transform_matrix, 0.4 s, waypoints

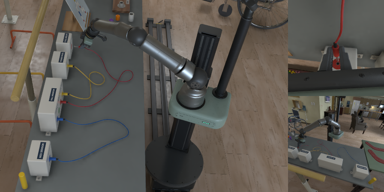R -139 -732 73, -5 -46 -88, 93 29 -21, 13. Base. Camera 1485 14 1523, -68 -13 -72, -29 95 10
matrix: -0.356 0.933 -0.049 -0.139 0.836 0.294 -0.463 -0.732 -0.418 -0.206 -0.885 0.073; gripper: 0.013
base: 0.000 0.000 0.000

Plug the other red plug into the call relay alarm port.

matrix: -0.357 0.933 -0.049 -0.133 0.836 0.295 -0.463 -0.747 -0.417 -0.206 -0.885 0.073; gripper: 0.000
